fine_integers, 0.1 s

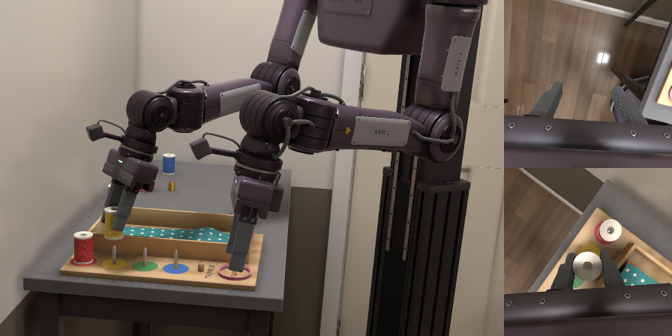R 577 -27 96, 33 6 -94, 18 -98 0, 33. L 480 280 137, 20 0 -98, -38 -92 -8, 70. Base. Camera 906 1138 522, -44 -86 -26, -89 45 6
57658,-2696,9627,-30512,-2711,-5321,3322,48029,27957,13674,-30242,6072,-3051,7030,0,0,0

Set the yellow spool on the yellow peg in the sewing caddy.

57718,-2662,9336,-30514,-2710,-5322,2430,48052,27967,13659,-30245,6072,-3051,7030,2,2,2
